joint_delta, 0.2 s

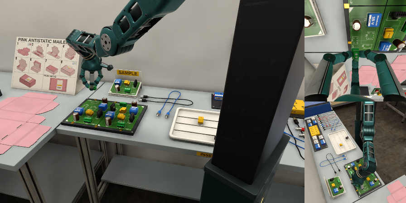R joints -1 45 44 -36 -83 -83, 641 -45 103, 15 8 -99, 1 100 8, 17, tips 0 -17 152, 15 9 152, -13 8 152. Torso joints 818. Base. Camera -211 431 534, 60 -64 -49, -73 -68 -1

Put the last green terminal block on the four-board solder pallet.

R500499499500502501485t501507497i494493496m501498499 T474 B500500500
